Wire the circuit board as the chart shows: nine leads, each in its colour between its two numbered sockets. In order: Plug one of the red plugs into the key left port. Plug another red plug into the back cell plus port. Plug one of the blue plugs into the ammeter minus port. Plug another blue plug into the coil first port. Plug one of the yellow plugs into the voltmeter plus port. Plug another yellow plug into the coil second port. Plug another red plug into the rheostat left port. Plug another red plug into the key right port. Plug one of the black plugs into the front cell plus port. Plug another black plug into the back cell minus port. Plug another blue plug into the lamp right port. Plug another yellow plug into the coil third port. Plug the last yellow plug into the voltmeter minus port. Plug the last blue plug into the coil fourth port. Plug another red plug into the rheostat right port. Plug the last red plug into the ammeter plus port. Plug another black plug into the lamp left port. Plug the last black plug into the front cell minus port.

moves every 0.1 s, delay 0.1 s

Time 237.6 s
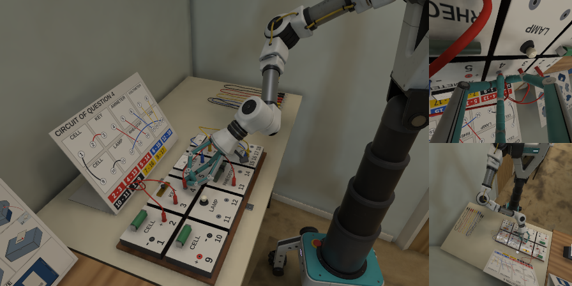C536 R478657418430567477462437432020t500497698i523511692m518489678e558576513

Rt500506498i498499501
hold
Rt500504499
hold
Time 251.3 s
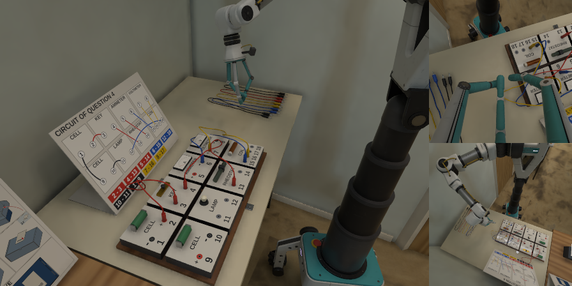C536 R528635506524592469407514467020t500498698i523513699m518490678e588533562

R528523561497507477500e492513494
R527530559497507478500e485519489
R526536557498506479500e478525483
R525541553498506481500
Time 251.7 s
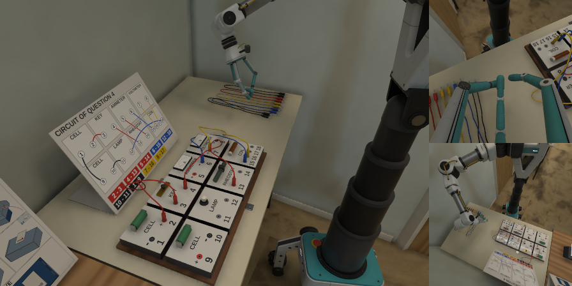C536 R538643526544582462410536474020t500498698i523513699m518490678e585538560

R524543548498505483500
R523542540499504488500
R521539531500502492500
R518533520501501496500
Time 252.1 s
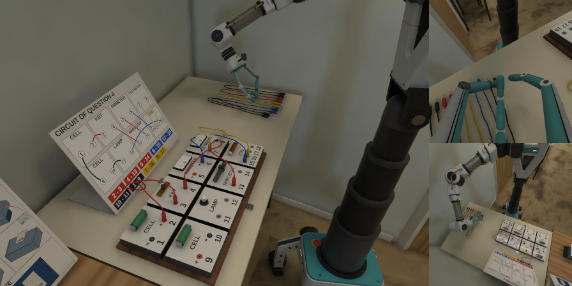C536 R546656541555571457417551477020t500498698i523513699m518490678e578550553

R514527510
R509517503
hold
hold
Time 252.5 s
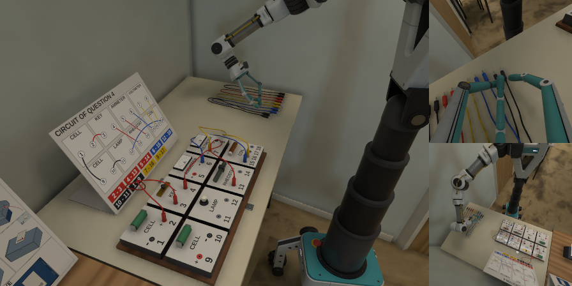C536 R550664545557570457418553478020t500498698i523513699m518490678e577555550

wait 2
R502498499500500500500
hold
R503502496
R504509493
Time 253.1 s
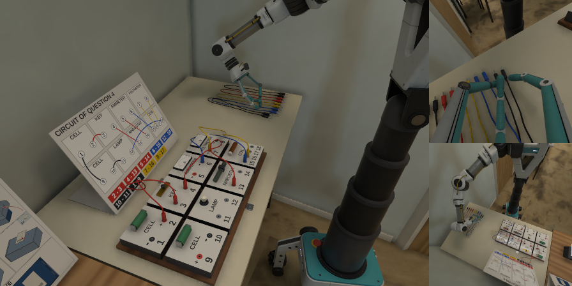C536 R550665545557570457418553478020t500498698i523513699m518490678e577555550

R507515490
R508518489e495512491
R509516490501501500500
R508512492
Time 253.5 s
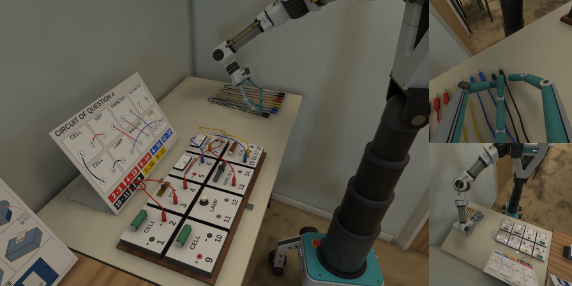C536 R552671542557570457418553478020t500498698i523513699m518490678e576558548

R505509494
R503506495500500500500
R501504495
R500502495
